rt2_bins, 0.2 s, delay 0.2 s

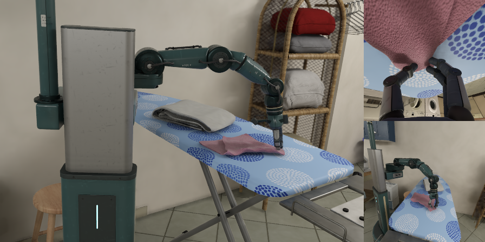R 104 -631 919, -7 -21 -98, 94 -34 0, 17, tips 0 -20 122, 10 15 124, -10 9 123. Camera -1167 -163 1385, 95 -8 -29, -6 -100 6

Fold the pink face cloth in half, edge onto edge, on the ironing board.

0 131 129 137 131 129 134 255 128 143 118 128 116 121 128 116 121
